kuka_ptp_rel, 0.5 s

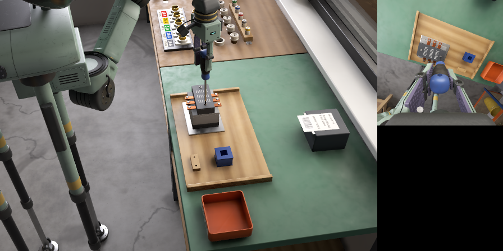R joints -51 124 57 104 47 108 100, 566 -103 274, 0 0 -100, 17 -99 0, 31. Torso joints 600. Base. Camera 219 -1094 1012, 20 69 -69, 96 -30 -1

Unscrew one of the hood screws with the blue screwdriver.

PTP_REL {A1 0.49, A2 0.28, A3 0.10, A4 -0.01, A5 -0.04, A6 -0.24, A7 -64.53}
GRIP(21.6)
